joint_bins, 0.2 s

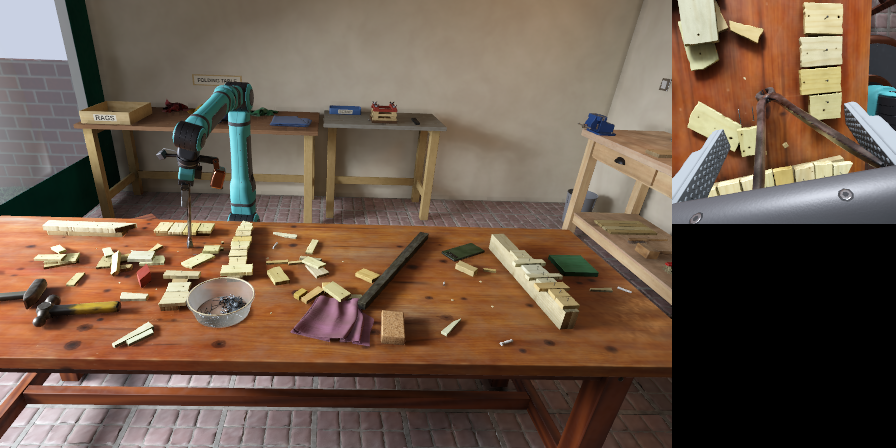R joints 5 -8 107 -14 93 -106, 520 -95 985, -21 -22 -95, -95 -17 25, 103. Base. Camera 1882 379 1543, -90 3 -44, 2 100 4

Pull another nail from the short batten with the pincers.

135 129 126 135 129 110 239 128 128 128
